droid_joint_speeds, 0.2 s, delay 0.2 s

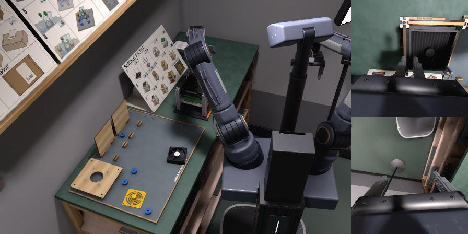R joints -23 10 10 99 -19 83 37, 362 -106 274, 0 0 -100, 0 100 0, 110. L joints 21 23 8 80 -23 74 64, 482 393 182, 0 0 -100, -95 32 0, 16. Torso joints 525. Base. Camera -1021 200 1345, 70 15 -70, 15 -99 -7

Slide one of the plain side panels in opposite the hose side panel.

[0.00, 0.00, 0.00, 0.00, 0.00, 0.00, 0.00, 0.00, 0.44, -0.17, -0.03, 0.03, 0.09, 0.00, -1.19, 0.83, 0.000, 0.000, 0.000, 0.00]
